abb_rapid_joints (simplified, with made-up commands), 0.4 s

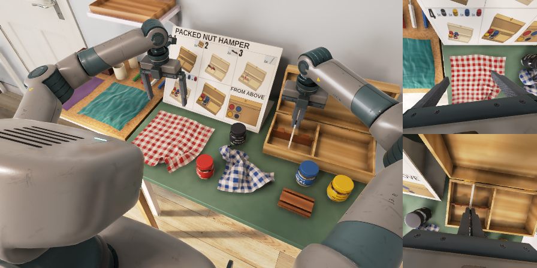R joints 88 34 -86 80 -96 90 -130, 728 -235 889, 8 -1 -100, -8 -100 0, 4. L joints 85 36 -75 85 85 -101 49, 683 235 927, 0 0 -100, 0 -100 0, 128. Torso joints 631. Base. Camera 28 -169 1569, 61 26 -75, 33 -94 -5
T_ROB_R: MoveAbsJ [88.0,33.8,-85.8,79.7,-95.9,89.7,-129.6], v10, fine, tool0;
T_ROB_R: g_MoveTo 3.6;
T_ROB_L: MoveAbsJ [85.4,35.6,-75.5,85.4,85.1,-101.4,48.9], v10, fine, tool0;
T_ROB_L: g_MoveTo 128.0;
Set_torso [630.7];
Set_base [0.0,0.0,0.0];

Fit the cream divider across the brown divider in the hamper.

T_ROB_R: MoveAbsJ [87.4,33.0,-85.9,77.4,-94.9,90.2,-131.0], v30, fine, tool0;
T_ROB_R: g_MoveTo 0.0;
Set_base [0.0,-0.1,0.0];
